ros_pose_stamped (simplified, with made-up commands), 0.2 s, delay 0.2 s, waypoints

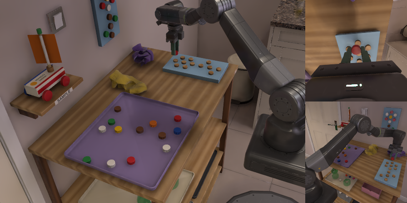R 667 -387 928, -1 1 -100, 0 -100 -1, 29. Base. Camera 61 966 1750, 39 -69 -61, -89 -45 -6
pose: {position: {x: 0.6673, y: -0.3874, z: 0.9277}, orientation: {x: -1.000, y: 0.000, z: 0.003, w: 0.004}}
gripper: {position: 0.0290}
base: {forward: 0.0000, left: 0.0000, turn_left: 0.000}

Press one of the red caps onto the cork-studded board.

pose: {position: {x: 0.6686, y: -0.3950, z: 0.9121}, orientation: {x: -1.000, y: 0.000, z: 0.000, w: 0.000}}
gripper: {position: 0.0003}
base: {forward: -0.0004, left: -0.0001, turn_left: 0.000}
